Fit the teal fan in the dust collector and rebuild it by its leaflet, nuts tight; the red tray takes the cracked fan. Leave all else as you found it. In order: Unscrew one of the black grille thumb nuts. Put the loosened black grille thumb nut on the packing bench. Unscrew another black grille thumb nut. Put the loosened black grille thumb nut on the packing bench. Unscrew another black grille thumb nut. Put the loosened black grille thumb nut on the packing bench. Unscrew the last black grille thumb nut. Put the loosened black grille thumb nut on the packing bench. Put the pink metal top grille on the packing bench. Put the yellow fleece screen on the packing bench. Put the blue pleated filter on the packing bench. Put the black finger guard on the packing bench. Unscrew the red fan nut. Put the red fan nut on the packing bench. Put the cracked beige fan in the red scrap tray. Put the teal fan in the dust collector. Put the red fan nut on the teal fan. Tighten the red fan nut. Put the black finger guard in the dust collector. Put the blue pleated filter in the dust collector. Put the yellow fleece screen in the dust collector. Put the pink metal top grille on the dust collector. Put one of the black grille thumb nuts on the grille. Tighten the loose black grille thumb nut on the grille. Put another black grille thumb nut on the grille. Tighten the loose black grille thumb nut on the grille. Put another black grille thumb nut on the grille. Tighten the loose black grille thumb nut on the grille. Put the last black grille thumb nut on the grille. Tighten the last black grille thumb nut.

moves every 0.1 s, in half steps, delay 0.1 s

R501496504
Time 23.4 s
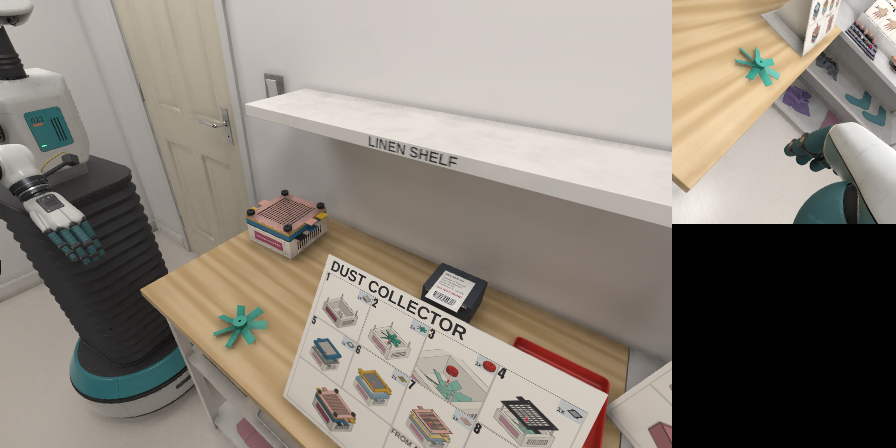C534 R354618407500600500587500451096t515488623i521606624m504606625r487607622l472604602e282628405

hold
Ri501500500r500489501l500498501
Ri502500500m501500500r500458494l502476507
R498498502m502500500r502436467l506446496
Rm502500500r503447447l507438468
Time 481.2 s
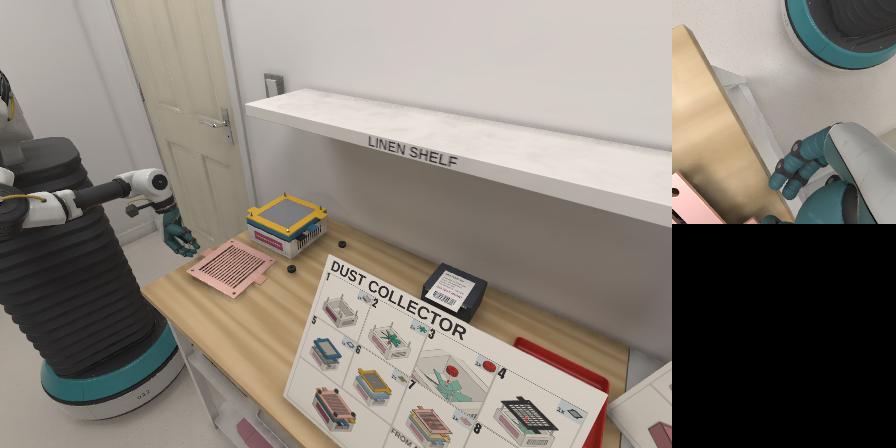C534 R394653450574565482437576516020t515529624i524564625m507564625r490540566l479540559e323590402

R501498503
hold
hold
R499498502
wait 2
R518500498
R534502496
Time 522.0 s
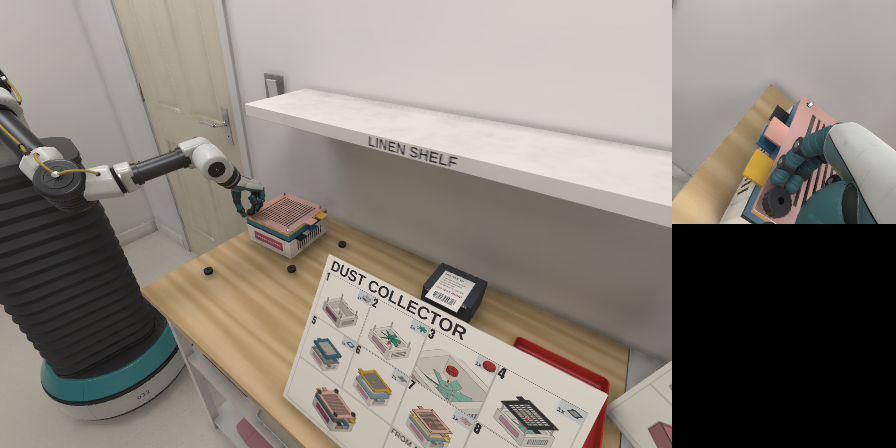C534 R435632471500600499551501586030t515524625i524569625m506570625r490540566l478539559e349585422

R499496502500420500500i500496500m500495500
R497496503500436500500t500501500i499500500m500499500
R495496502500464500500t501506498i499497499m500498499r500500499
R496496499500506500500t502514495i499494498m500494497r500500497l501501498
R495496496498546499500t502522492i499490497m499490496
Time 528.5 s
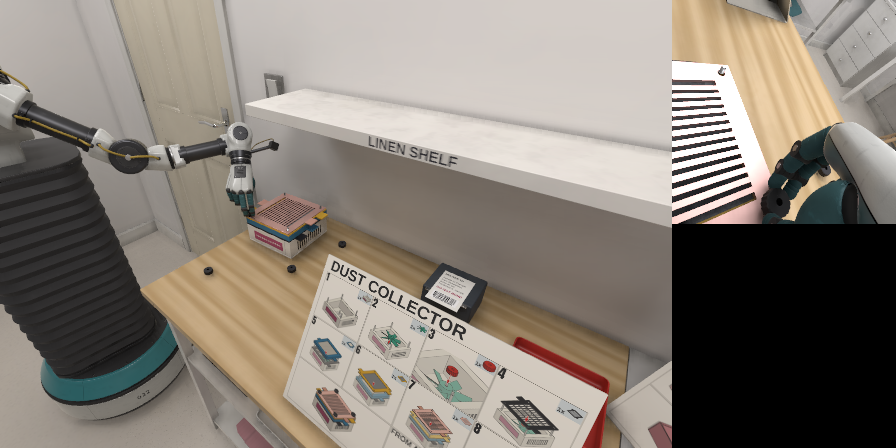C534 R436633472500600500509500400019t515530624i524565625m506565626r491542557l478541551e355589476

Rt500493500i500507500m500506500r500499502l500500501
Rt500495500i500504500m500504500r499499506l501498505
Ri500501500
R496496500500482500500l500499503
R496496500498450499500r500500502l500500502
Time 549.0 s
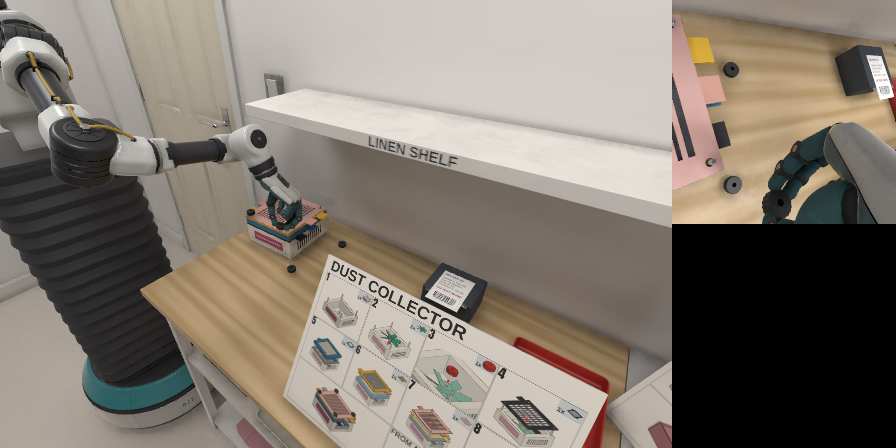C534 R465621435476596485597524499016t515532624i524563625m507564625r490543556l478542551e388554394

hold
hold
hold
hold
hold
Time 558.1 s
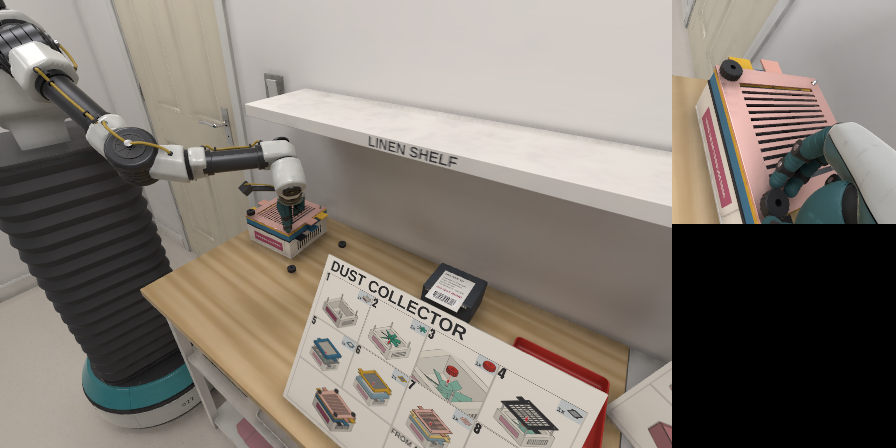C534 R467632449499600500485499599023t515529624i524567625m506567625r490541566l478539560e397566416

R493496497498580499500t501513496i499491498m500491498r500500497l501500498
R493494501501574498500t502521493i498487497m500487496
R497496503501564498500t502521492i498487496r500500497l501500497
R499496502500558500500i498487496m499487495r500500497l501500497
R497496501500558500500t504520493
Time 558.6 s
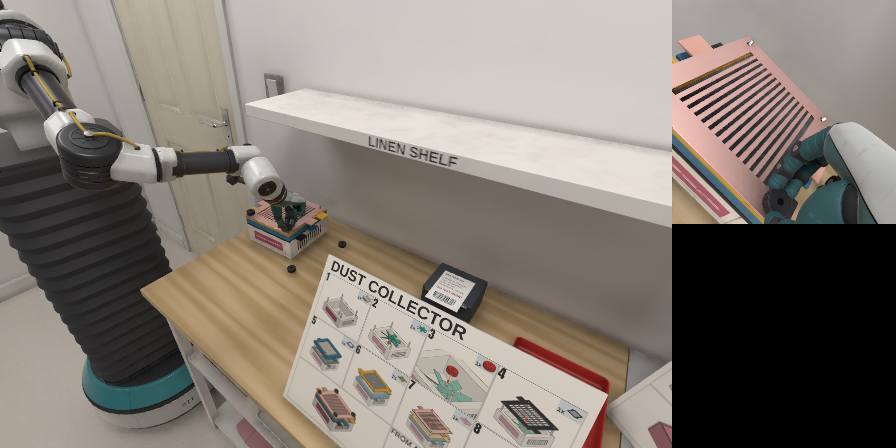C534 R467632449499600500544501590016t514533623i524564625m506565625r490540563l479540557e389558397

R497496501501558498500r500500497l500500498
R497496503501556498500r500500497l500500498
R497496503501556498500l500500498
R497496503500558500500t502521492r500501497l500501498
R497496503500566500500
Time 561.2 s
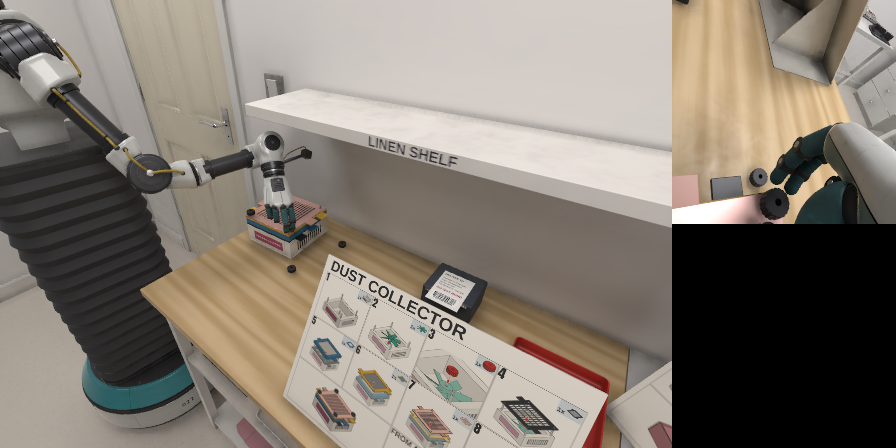C534 R467632450500600500529500404031t515524625i524570625m506570625r490540563l478539557e385589443

Rr500500502
Rr500500502l501500502
R497498501500478500500
R496500500501434498500
R494500498501396498500
R495496496501380498500
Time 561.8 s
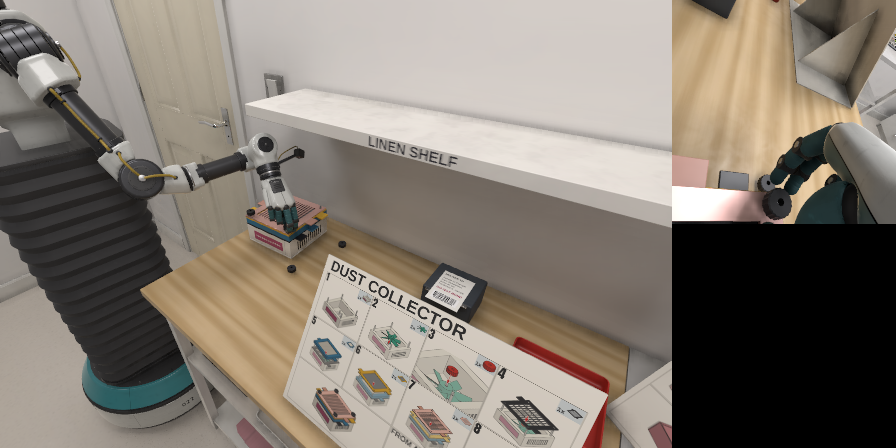C534 R467632450500600500547500412031t515524625i524570625m506570625r490540566l479539559e381590438

R496494499500378500500
R497496501500376500500
R497496503502382501500
R499496504502392501500
R499494502503402499500
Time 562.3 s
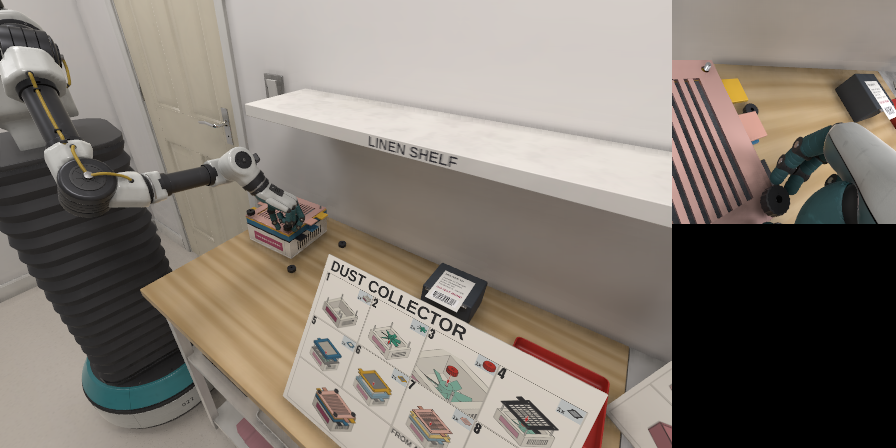C534 R466633449500600499600500507031t515524625i524570625m506570625r490540566l479539559e376577403

R501494503503416499500
R502494501503432499500
R500496500502442501500
R500496500502444501500
R500494500500444500500
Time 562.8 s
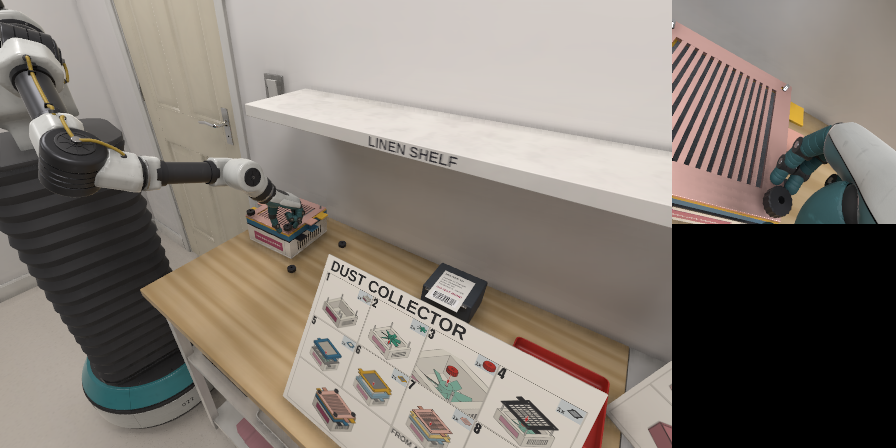C534 R466633449500600500574500567031t515524625i524570625m506570625r490540566l479539559e383559393

R500494500500444500500
R499496502500444500500
R499496504500442500500
R497496503500440500500t500506500i500495500m500495500
R499496502500430500500
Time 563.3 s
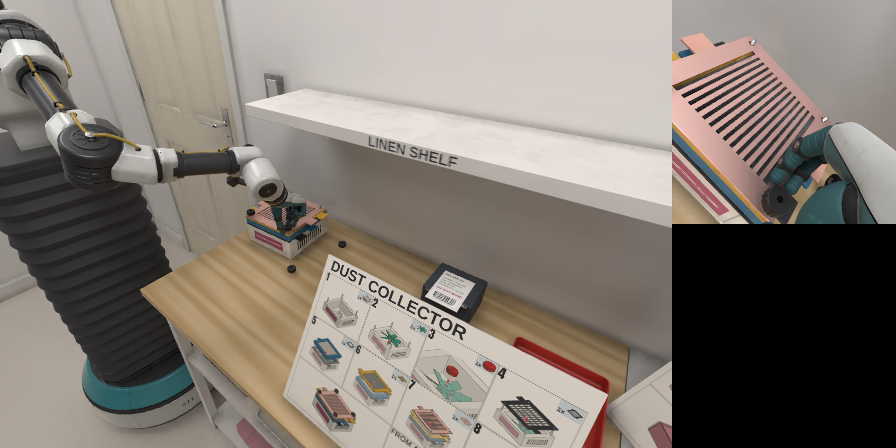C534 R467632449500600500533500594031t515524625i524570625m506570625r490540566l479539559e389558398

R499498502500420500500i500495500m500495500
R499496504500430500500i499498499m500499499
R494496504499460502500t500508497i499495498m500497498r500500498l500500499
R494496500497500501500t501517494i498492497m500493497r500500497l500500497
R494496498498544499500t502524491i498488497m499490496
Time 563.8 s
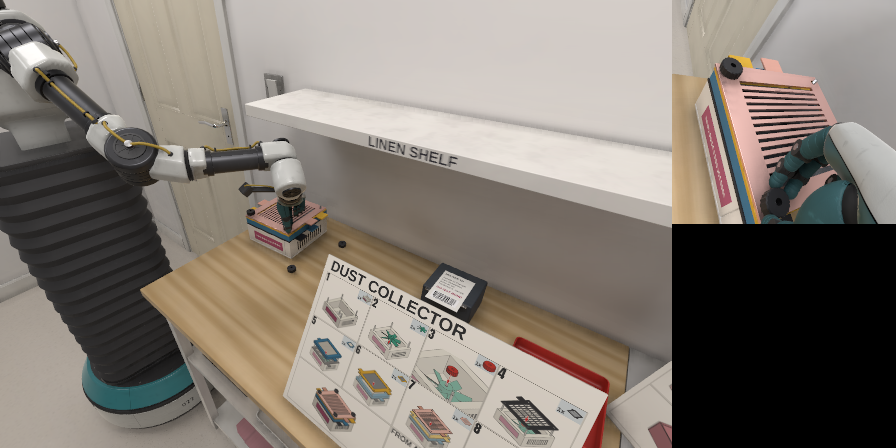C534 R467633449500600501483499599019t515530624i524565625m506564624r490540565l479539559e397566416

R494494498498572499500t503522492r500500497
R494494498500578500500i499488497m499490497r500500497l501501498
R496494500500568500500i499487496m500490496l501501498
R497496503501560498500r500500497l501501498
R497496503501558498500l500500498
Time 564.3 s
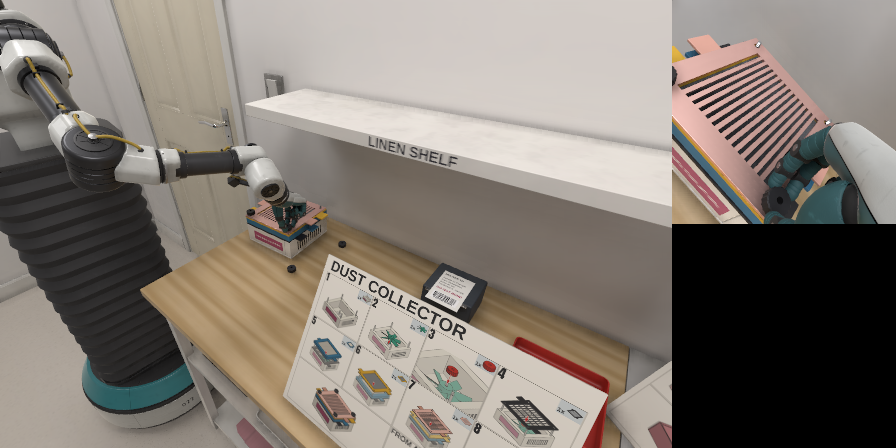C534 R467633449500600500539500592016t514533623i524564625m505564624r490540561l479540555e390559399

R495494502500558500500r500501497l500500498
R495496502500556500500
R497496503501556498500r500501498l500501498
R497494503501558498500
R497494503501560498500
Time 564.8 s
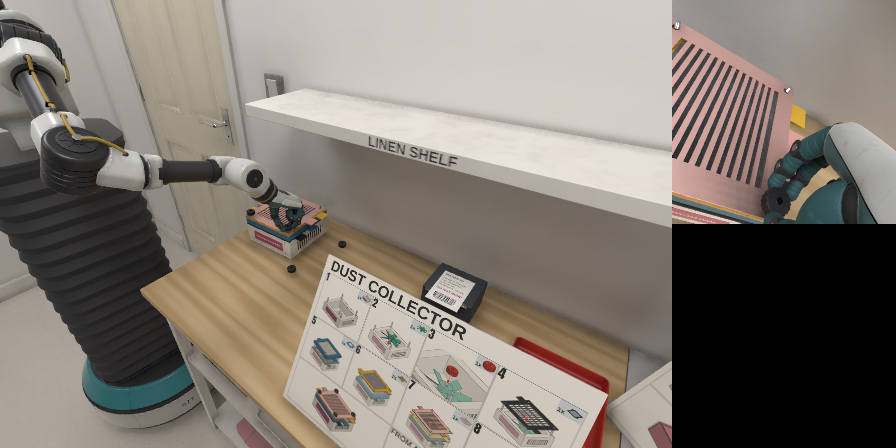C534 R467633449500600500578500562016t514532623i525564625m506563624r490541558l478541552e384558393

R496496505500570500500r500501499l500501499
R496496505498582499500
R497494503498596499500
R499494504500610500500t505521492i497488496r500501499
R499496504500620500500
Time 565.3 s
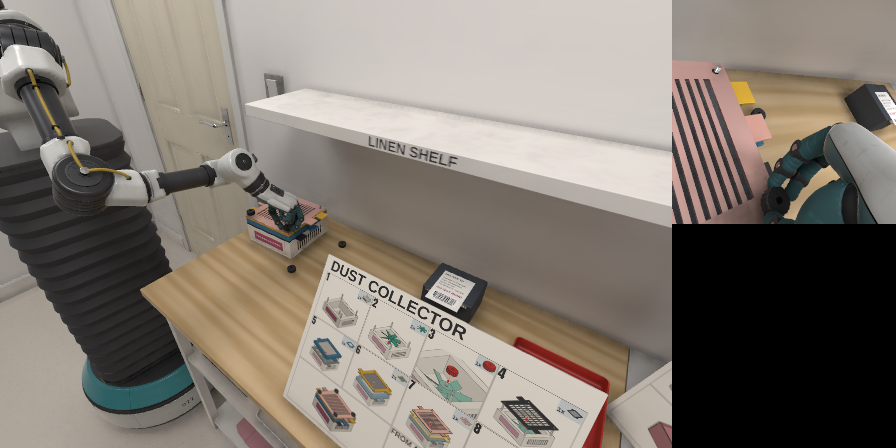C534 R467633449500600501600500496016t515533623i525564625m506563624r490542557l478542551e376574400

R500494504498624499500
R500494504498624499500
R500494504497622501500
R500494504497604501500t501513496i499492498m500495498
R500494504497560501500t500502500i500499500m500499500
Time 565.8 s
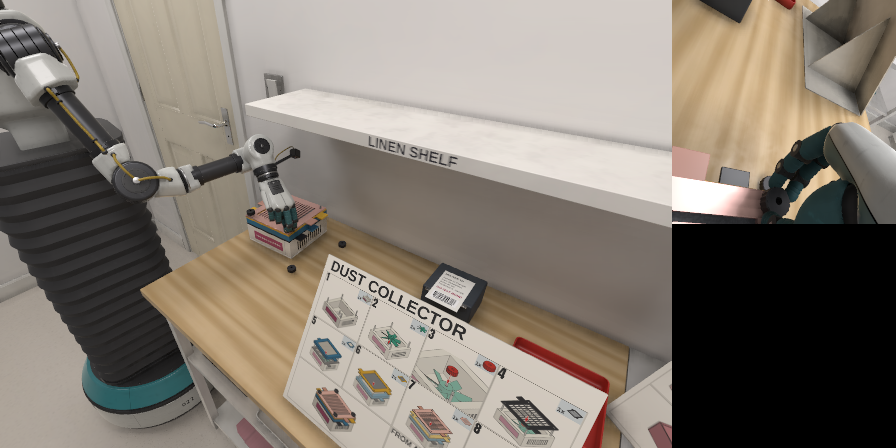C534 R467633450500600501545501411016t516532624i524564625m506562624r490543556l478542551e380590435

R499494502498504499500t500498500i500502500m500502500
R498494499500444500500t501496500i500504500m500503500
R496494499501400498500t501496500i500505500m500504500
R496496499501380498500i500503500m500503500
R496496499500378500500t500497500i500501500m500501500r500499501l500499501
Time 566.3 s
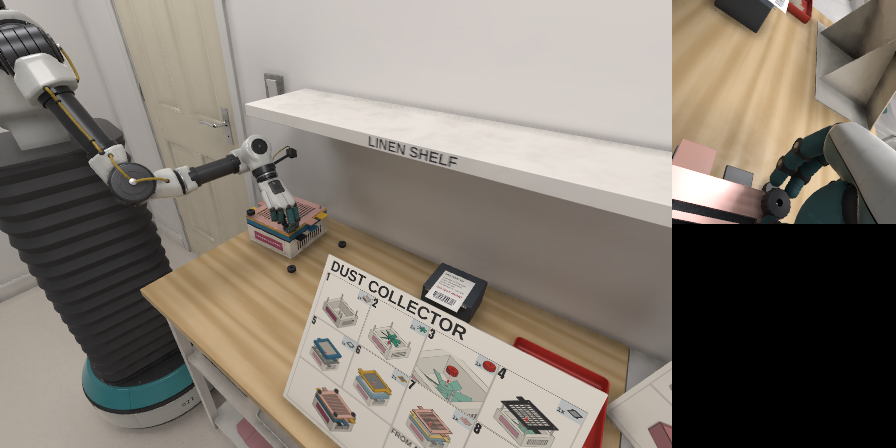C534 R467632450500600500570500429025t516528624i524569625m505567624r490543556l478542551e379590432

R498496499500376500500t500497500m500501500r500497503l500500503
R497496501501380498500t499497500m501502501r500498506l500499504
R497496501503392499500r500499504l501498506
R497494501502402501500i500501500r500500503
R499494502502416501500r500500502l500499502
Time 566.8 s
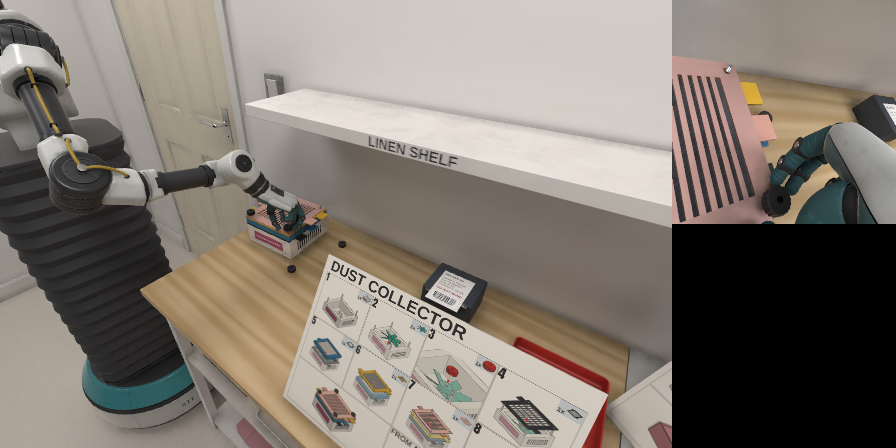C534 R466633449500600500597500523030t515524624i524569625m506569625r490540561l478540556e377572399

R502494501503430499500r500500502l500500502
R502496501501440498500r500500502
R503496499500444500500r500500502
R500496500500444500500r500500502
R500496500500444500500r500500502l501499501
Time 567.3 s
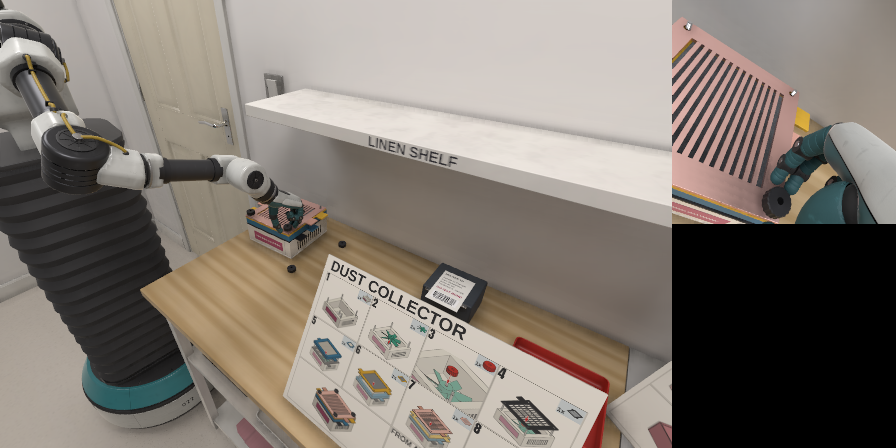C534 R467633449500600500572500570031t515524624i524570625m506569625r490540564l478540559e384558393

R499496502500442500500
R499496504500442500500
R497496503500438500500t500504500i500495500m500495500
R497496501500428500500
R500496500500420500500i500495500m500495500
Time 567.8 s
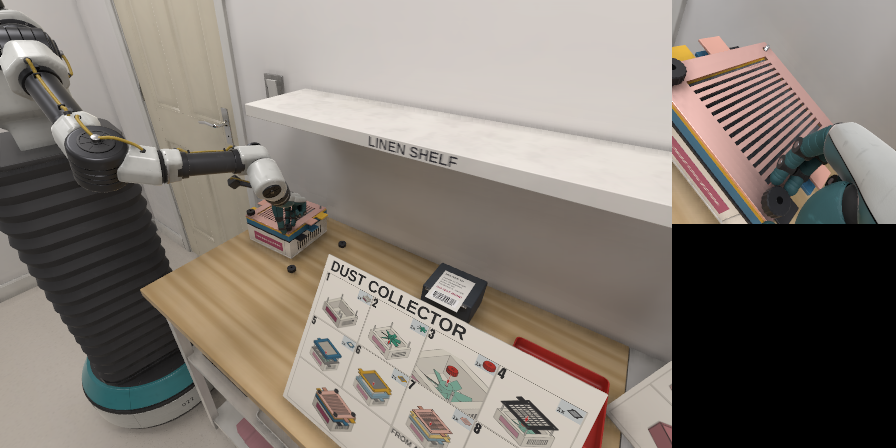C534 R467633449501600500522500598027t515525624i524568625m506567625r490540566l479539560e390560400

R499496504500430500500t500503501i499500500m500500499
R496496505499458502500t500503501i500501500m500501500
R494496500497500501500t500504500i500501500
R495496496498544499500t500504498i500496499m500496499l500500499
R495496496498572499500t501513496i499491498m500492498r500501498l500500498
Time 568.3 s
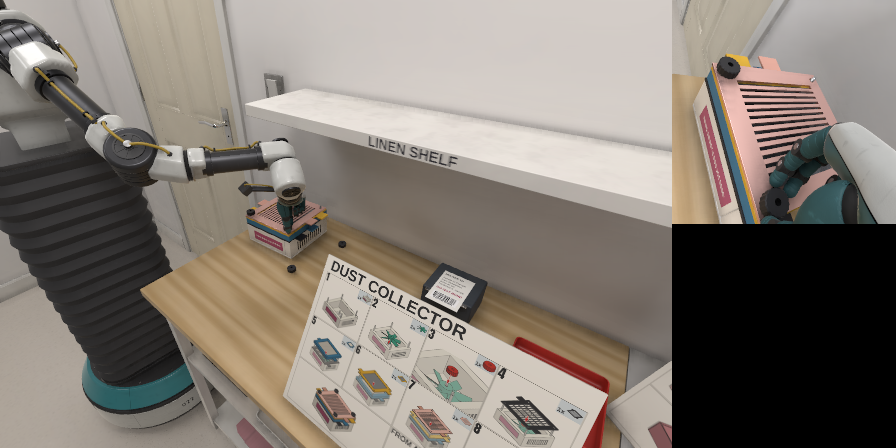C534 R468633449500600500489500599022t515529625i524567626m506567625r490540566l479539560e397566415

R494494500500578500500t502520493i498487497m499488496r500500497l500500497
R495494502503570499500t502521492i498487496m499488495l501500497
R497496503503564499500t503521492i498486496m499487495r500500497
R497496503500560500500m500487495r500500497l501501497
R497494503500558500500t504521492
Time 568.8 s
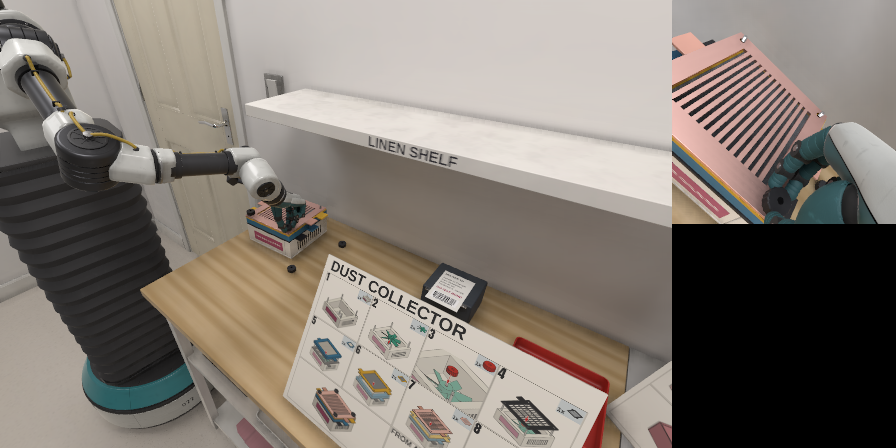C534 R467633449500600500549500587016t514533623i524564625m506564625r491540562l479539556e388558397

R497494503501556498500r500500497l500500498
R497496503501556498500i498488496r499500497l500500498
R497494503501558498500t503520493m499489495l500500498
R497494503500560500500t503518494i498489497m499490496r500501498
R497496503500572500500t503517494i498490497l500501499
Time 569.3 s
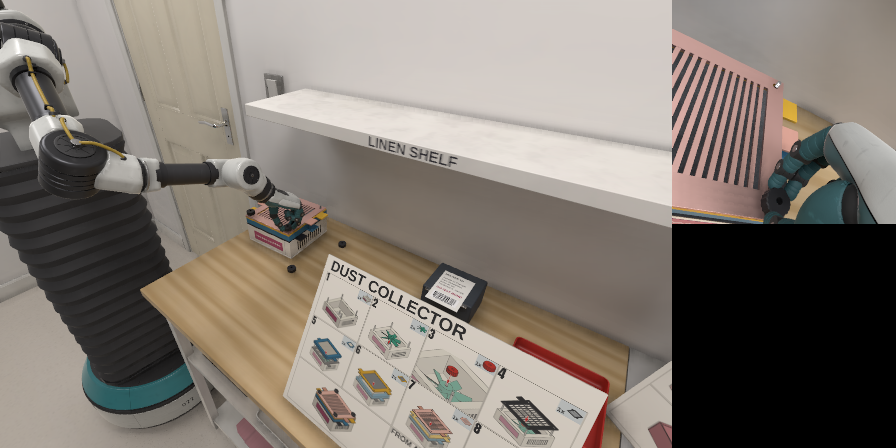C534 R467633449500600501585500552016t515533624i524564625m506563625r490540558l479540553e382560393

R497496503498584499500t503516495r500501499l500501499
R499496504498596499500t503515495m500491496r499501499
R499496504498610499500i499490497l500501499
R499496504500620500500t502515495i499491497m500492497r500501499
R499496504500622500500r500501499
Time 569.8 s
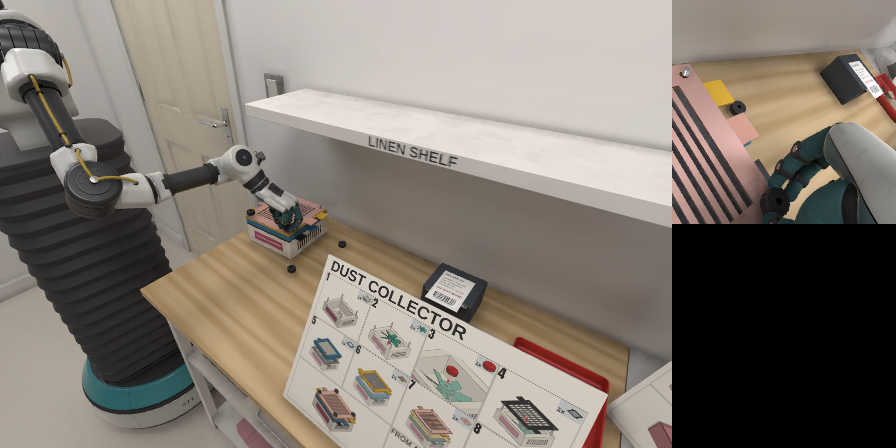C534 R467633449500600501596500473016t516532624i524564626m506563625r490541557l478541551e375580407

R500496504497622501500t501516495i498491497r500502499
R500496504497622501500
R499494504497600501500t501510497i499495498m500496498r500501500
R499494504499556502500t501501500i501500500m500499500r500499500
R497494501499520502500t501498500i500502500m500502500
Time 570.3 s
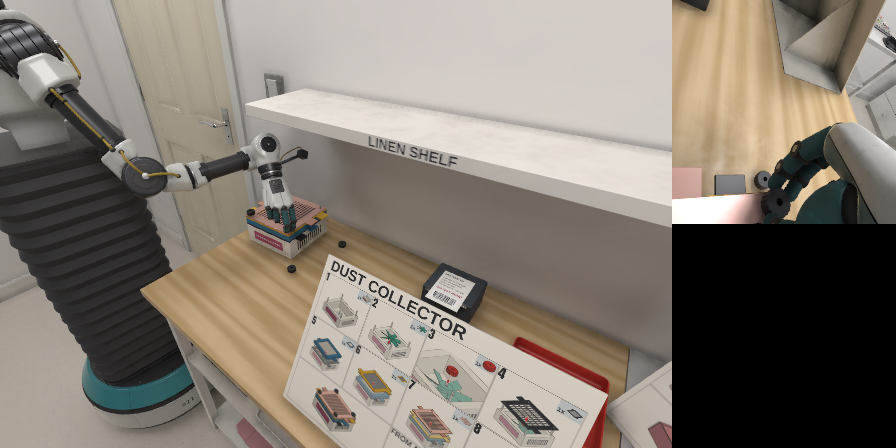C534 R467633450501600500532500405017t514531624i524564625m506563625r490543556l478541551e383590440

Rt502496500i500504500m500503500r500499500
Rt502494500i500506500m500506499r500499502l500499501
Rt501494500i500505500m500505500r500499504l500499504
Rt500496500l500499503
Rr500499507l501499505
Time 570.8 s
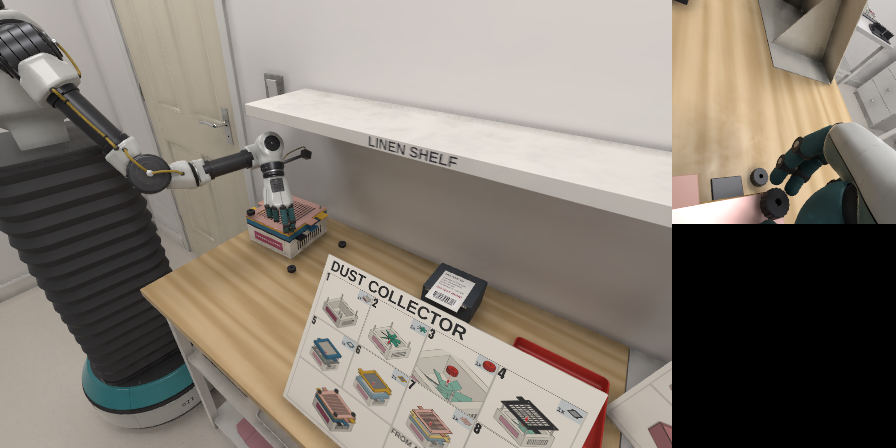C534 R467632450500600500529500404030t516525624i524570625m506569625r490541559l478540553e384589443

Ri499500500r500499505l500500503
R497498501500478500500m501500500r500499504l500500503
R498498499500432500500r500500502l500500502
R495498496500394500500r500500502
R495496496500378500500
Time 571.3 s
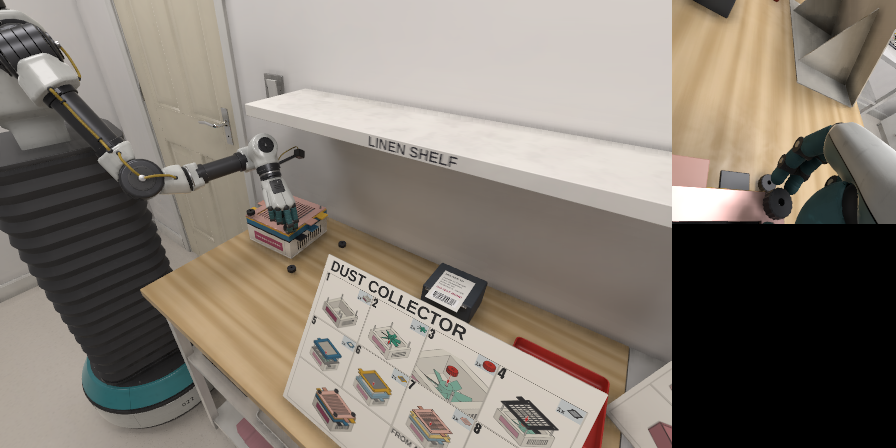C534 R467633450500600500556500417031t515524624i523570625m507570625r490540565l478540558e381590438

R494496498500378500500l501500501
R497496501500378500500
R497496501502384501500
R499494504502394501500l500499501
R499494502502404501500
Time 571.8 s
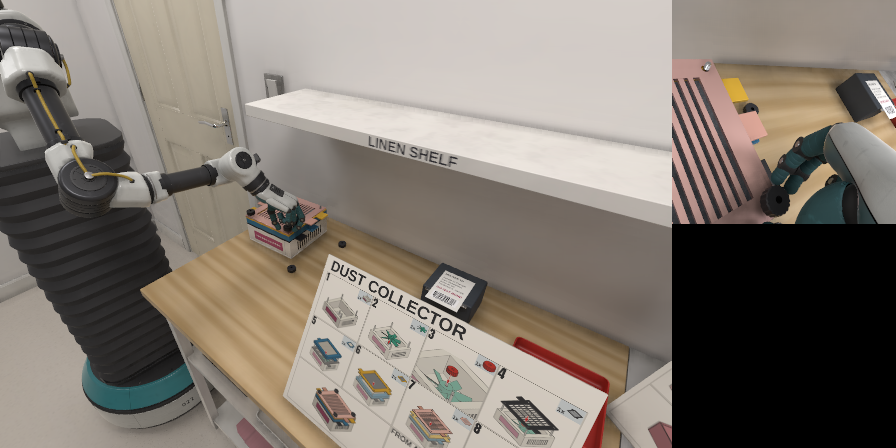C534 R466633449499600499600501507031t515524624i523570625m507570625r490540566l479540559e376577403

R499494502503416499500
R502494501503432499500
R500496500502442501500
R500496500502444501500
R500496500500444500500
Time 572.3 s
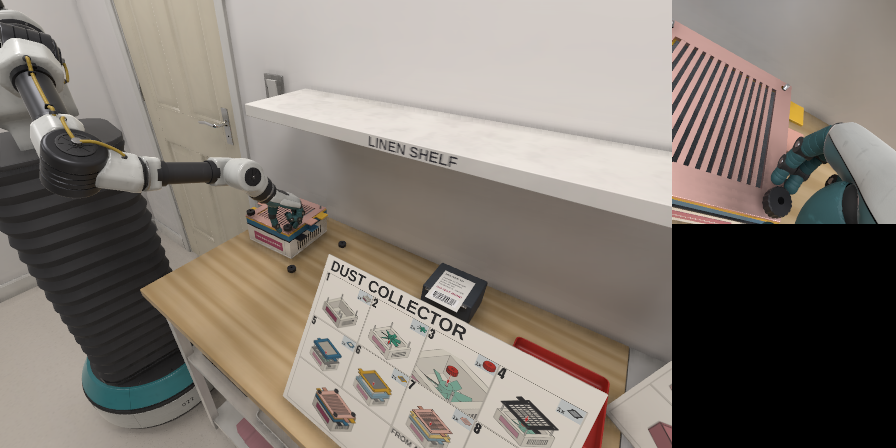C534 R466633449500600499575501566031t515524624i523570625m507570625r490540566l479539560e383559393

R502494501500442500500
R499496502500442500500
R499496504502442501500
R497496503500440500500t500504500i500496500m500495500
R499496502500428500500
